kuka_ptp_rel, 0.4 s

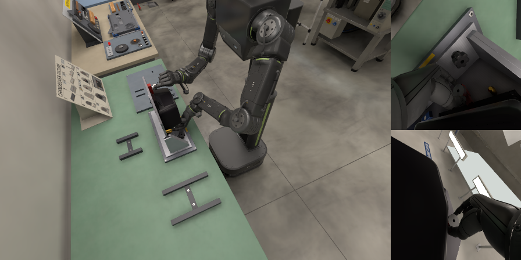R joints 8 11 -45 111 -101 -21 56, 503 38 1176, 100 0 0, 0 69 72, 14, tips 11 21 104, 13 58 105, 6 38 53, -8 34 48, -18 34 44. L joints 40 34 -92 104 -19 -74 -86, 502 110 960, 100 -1 7, -7 -7 100, 15, tips 14 -20 105, 13 -58 105, 6 -38 53, -8 -35 47, -18 -35 43. Torso joints 893. Base. Camera 522 691 1701, -13 -56 -82, -92 38 -11

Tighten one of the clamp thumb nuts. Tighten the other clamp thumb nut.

R: PTP_REL {A1 7.09, A2 7.50, A3 -5.47, A4 5.53, A5 38.56, A6 -1.86, A7 -43.86}
R: GRIP(19.4)
R: SET_thumb({thumb_x 0.6, thumb_y -7.9, thumb_z 0.2})
R: SET_index({index_x -0.3, index_y 7.2, index_z 0.8})
R: SET_middle({middle_x 0.0, middle_y 0.0, middle_z 1.1})
L: PTP_REL {A1 -2.76, A2 4.90, A3 3.65, A4 2.17, A5 -3.07, A6 13.65, A7 13.70}
L: GRIP(19.6)
L: SET_thumb({thumb_x 0.2, thumb_y 7.1, thumb_z 1.1})
L: SET_index({index_x -0.8, index_y -7.2, index_z 1.1})
